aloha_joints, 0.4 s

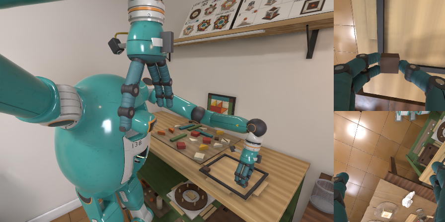R joints 122 84 -71 112 127 -108 -29, 327 -250 451, 0 0 -100, 0 100 0, 126, tips 0 -75 146, 12 74 147, -12 74 147. L joints 65 27 -38 63 -117 97 97, 551 127 63, -7 -15 -99, 47 87 -16, 25, tips 0 22 145, 12 -20 146, -12 -20 147. Torso joints 482. Base. Camera 472 -506 534, -38 88 -28, 92 39 0
[1.140, 0.480, -0.661, 1.103, -2.048, 1.690, 1.698, 0.20, 0.000, 0.022, 0.145, 0.012, -0.020, 0.146, -0.012, -0.020, 0.147, 2.132, 1.472, -1.246, 1.950, 2.223, -1.892, -0.500, 1.00, 0.000, -0.075, 0.146, 0.012, 0.074, 0.147, -0.012, 0.074, 0.147, 0.482, 0.000, 0.000, 0.000]

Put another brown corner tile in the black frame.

[1.138, 0.470, -0.654, 1.102, -2.057, 1.690, 1.697, 0.08, 0.000, 0.012, 0.143, 0.012, -0.014, 0.144, -0.012, -0.013, 0.145, 2.132, 1.473, -1.246, 1.950, 2.224, -1.891, -0.501, 1.00, 0.000, -0.075, 0.146, 0.012, 0.074, 0.147, -0.012, 0.074, 0.147, 0.482, 0.000, 0.000, 0.000]
